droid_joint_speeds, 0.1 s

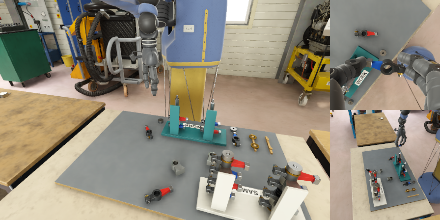R joints 121 49 -119 127 -74 13 -31, 605 -272 215, -1 0 -100, -96 -27 1, 68, tips 0 -48 177, 15 34 177, -15 52 178. Torso joints 689. Base. Camera 1341 -215 525, -86 0 -51, 1 100 -1

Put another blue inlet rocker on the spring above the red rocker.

[0.04, -0.40, 0.08, -0.29, 0.03, 0.22, -1.50, 0.65, 0.000, 0.000, 0.000, 0.000, 0.000, 0.000, 0.000, 0.000, 0.000, -0.001, 0.000, 0.000, 0.00]
